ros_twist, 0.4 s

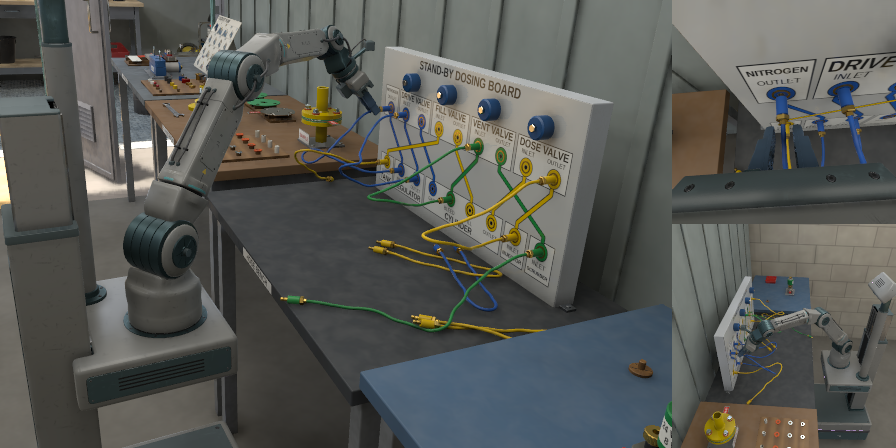R 702 308 247, 64 -3 -77, -5 -100 0, 21. Base. Camera -189 -1175 604, 44 82 -37, 89 -46 4

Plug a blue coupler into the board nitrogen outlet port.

twist: {linear: {x: 0.006, y: -0.001, z: -0.001}, angular: {x: 0.00, y: 0.00, z: 0.00}}
gripper: {position: 0.000}
cmd_vel: {linear: {x: 0.000, y: 0.000}, angular: {z: 0.000}}
